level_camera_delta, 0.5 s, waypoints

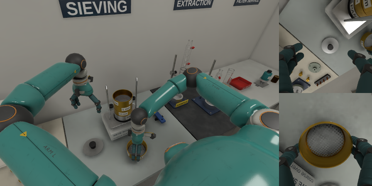R 13 695 415, -1 100 -1, -8 -1 -100, 100, tips 0 -59 145, 12 58 147, -12 58 147. L -229 505 507, 0 100 0, 96 0 -29, 99, tips 0 59 146, 12 -57 147, -12 -57 146. Base. Camera 729, 2 63 78, 100 -4 0

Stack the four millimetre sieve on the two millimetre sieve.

R500500500500500500483t500515502i500488502m500488502 L500499500500500500469t500488500i500522500m500523500 B500500500
